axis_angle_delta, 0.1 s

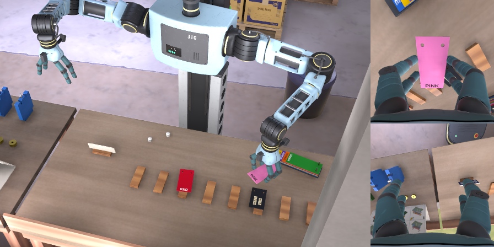R 388 -413 265, 0 0 -100, 0 100 0, 112, tips 19 -66 131, 19 66 131, -19 66 131, -19 -66 131. L 374 427 71, 1 0 -100, 56 83 0, 51, tips 19 34 131, 19 -34 131, -19 -34 131, -19 34 131. Base. Camera 1420 551 1352, -64 -27 -72, -39 92 0

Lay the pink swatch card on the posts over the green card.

right position: 0.0 0.0 0.0; rotation: -0.38 -0.92 0.00 0.1
left position: -3.0 2.3 0.0; rotation: 0.01 0.02 -1.00 13.5; gripper: 3.6; thumb: 0.0 -0.2 0.0; index: 0.0 0.3 0.0; middle: 0.0 0.2 0.0; ring: 0.0 -0.2 0.0
base: 0.0 0.0 0.0
